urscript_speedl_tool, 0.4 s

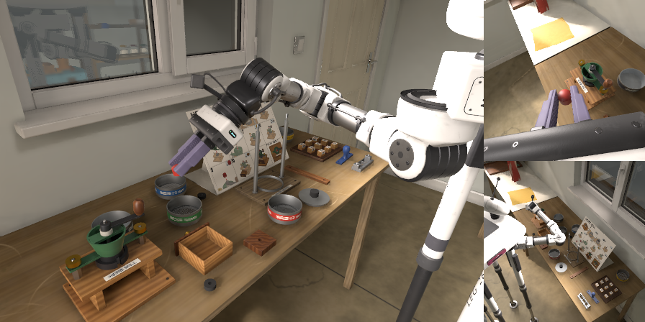R -111 268 515, -68 64 -37, -48 1 88, 21. Base. Camera 590, 1 45 90, 100 -2 0

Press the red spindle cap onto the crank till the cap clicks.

speedl(in_tool([0.005, 0.047, 0.112, -0.54, 0.13, 0.43]), a=5)
rq_move(255)
set_base([0.000, 0.000, 0.000])
